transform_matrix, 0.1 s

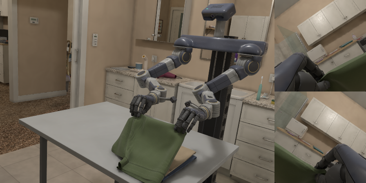R 717 -72 966, 73 9 -68, 68 -3 73, 2, tips 13 37 123, 22 52 126, 8 55 126, -13 47 122, -28 49 109. L 727 137 966, 72 -16 -68, -68 3 -73, 1, tips 22 -34 125, 21 -53 126, 6 -49 125, -12 -43 120, -28 -49 109. Base. Camera 1618 555 1326, -79 -57 -22, -60 80 9
right matrix: -0.045 0.684 0.728 0.717 0.995 -0.034 0.094 -0.072 0.089 0.728 -0.679 0.966; gripper: 0.002; thumb: 0.013 0.037 0.123; index: 0.022 0.052 0.126; middle: 0.008 0.055 0.126; ring: -0.013 0.047 0.122; little: -0.028 0.049 0.109
left matrix: -0.132 -0.683 0.719 0.727 -0.987 0.026 -0.157 0.137 0.088 -0.730 -0.678 0.966; gripper: 0.001; thumb: 0.022 -0.034 0.125; index: 0.021 -0.053 0.126; middle: 0.006 -0.049 0.125; ring: -0.012 -0.043 0.120; little: -0.028 -0.049 0.109
base: 0.000 0.000 0.000

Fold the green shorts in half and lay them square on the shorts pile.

right matrix: -0.045 0.684 0.728 0.718 0.995 -0.034 0.094 -0.071 0.089 0.729 -0.679 0.966; gripper: 0.000; thumb: 0.020 0.074 0.103; index: 0.018 0.025 0.112; middle: 0.005 0.041 0.119
left matrix: -0.132 -0.682 0.719 0.727 -0.987 0.025 -0.157 0.137 0.089 -0.731 -0.677 0.966; gripper: 0.000; thumb: 0.021 -0.076 0.102; index: 0.018 -0.025 0.113; middle: 0.005 -0.038 0.119; ring: -0.011 -0.041 0.119
